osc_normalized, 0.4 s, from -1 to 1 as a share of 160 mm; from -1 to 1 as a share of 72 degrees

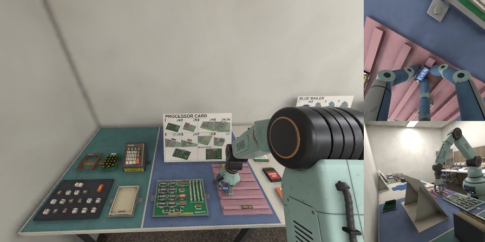R 436 -30 19, -1 0 -100, 100 -1 -1, 22, tips 0 -19 147, 17 11 146, -16 10 146. Base. Camera 62 207 690, 83 -3 -56, -4 -100 0

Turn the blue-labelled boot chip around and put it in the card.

[-0.002, 0.006, 0.091, 0.000, -0.003, 0.010, 0.73, 0.000, 0.000, 0.000, 0.000, 0.000, 0.000, 0.000, 0.000, 0.000, 0.000, 0.000, 0.000]
